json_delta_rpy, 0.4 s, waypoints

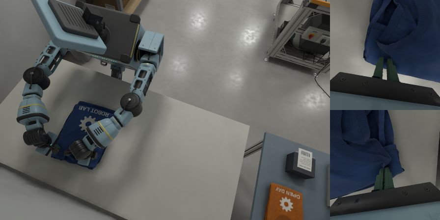R 682 -112 62, 2 4 -100, 99 -11 1, 2. L 667 96 70, -4 -5 -100, -100 -8 5, 11. Base. Camera 779 500 1159, -42 -8 -91, -28 96 4

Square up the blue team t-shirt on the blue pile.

{"right": {"position": {"x": -0.3, "y": -0.1, "z": -1.4}, "rotation": {"roll": -0.1, "pitch": 0.1, "yaw": 0.0}, "grip": 0.00}, "left": {"position": {"x": 7.7, "y": -12.3, "z": 17.6}, "rotation": {"roll": -3.7, "pitch": -5.0, "yaw": -5.4}, "grip": 0.22}, "base": {"forward": 0.1, "left": 0.0, "turn_left": 0.0}}
